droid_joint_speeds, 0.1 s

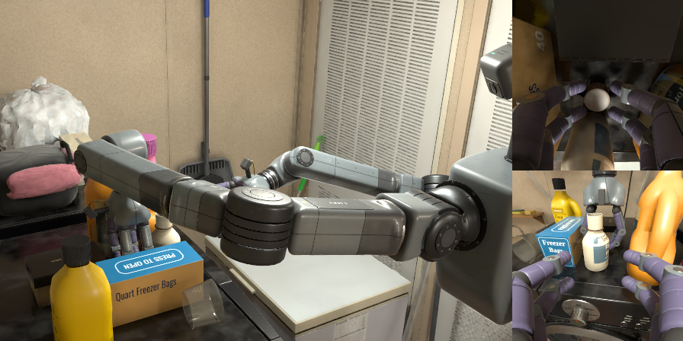R joints 62 -3 -66 83 96 -42 52, 536 447 1405, -16 95 -26, 99 17 0, 76, tips 22 -48 176, 22 48 176, -22 48 176, -22 -48 176. L joints 0 101 -4 76 -78 89 -15, 521 653 1351, 0 0 -100, 100 0 0, 35, tips 22 27 176, 22 -27 176, -22 -27 176, -22 27 176. Torso joints 939. Camera -562 994 2014, 79 -49 -37, -51 -86 3

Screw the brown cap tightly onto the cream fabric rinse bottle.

[0.00, -0.02, 0.00, -0.02, 0.00, 0.00, -0.01, 0.49, 0.000, 0.000, 0.000, 0.000, 0.000, 0.000, 0.000, 0.000, 0.000, 0.000, 0.000, 0.000, 0.11, -0.07, -0.14, 0.02, -0.06, -0.05, 0.00, 0.77, 0.000, 0.000, 0.000, 0.000, 0.000, 0.000, 0.000, 0.000, 0.000, 0.000, 0.000, 0.000, 0.000]
